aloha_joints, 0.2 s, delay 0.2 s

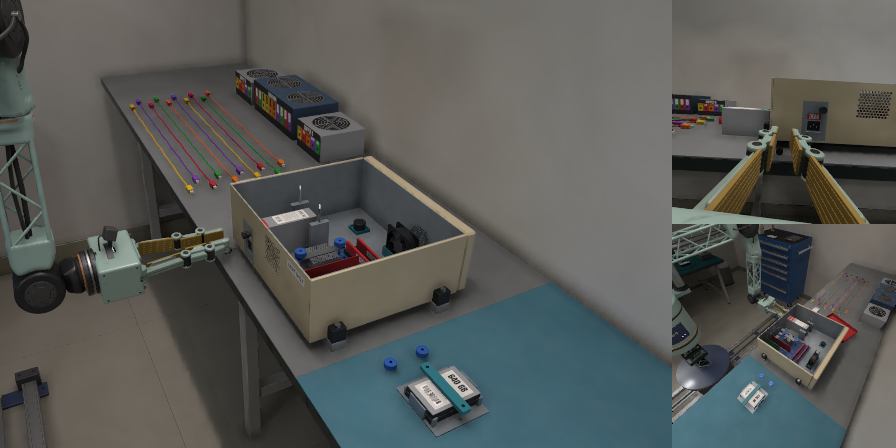R joints -69 74 114 -110 92 12, 585 576 840, 100 0 -1, 0 -100 -8, 25. Torso joints 149. Base. Camera 283 -414 1512, 44 73 -52, 87 -49 5
[-1.210, 1.289, 1.990, -1.927, 1.612, 0.212, 0.14, 0.149, 0.000, 0.000, 0.000]

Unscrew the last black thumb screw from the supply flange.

[-1.202, 1.272, 2.033, -1.926, 1.625, 0.806, 0.14, 0.149, 0.000, 0.000, 0.001]
